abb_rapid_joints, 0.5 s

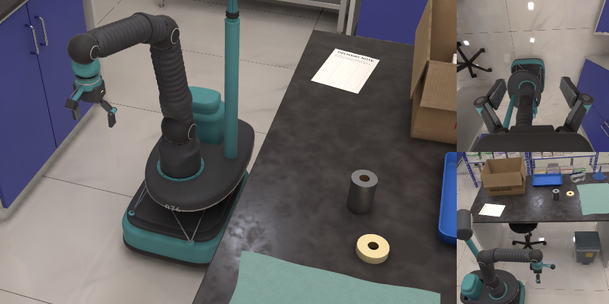R joints 10 4 72 0 104 -10, 483 -74 -13, 0 0 -100, 0 -100 0, 96. Torso joints 66. Camera 1747 711 1082, -73 -23 -64, -30 95 1
MoveAbsJ [9.9,3.6,72.5,0.0,103.9,-9.9], vmax, fine, tool0;
g_MoveTo 96.0;
Set_torso [65.5];

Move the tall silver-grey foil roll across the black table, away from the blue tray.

MoveAbsJ [9.9,3.5,73.2,0.0,103.3,-9.9], vmax, fine, tool0;
Set_torso [87.7];
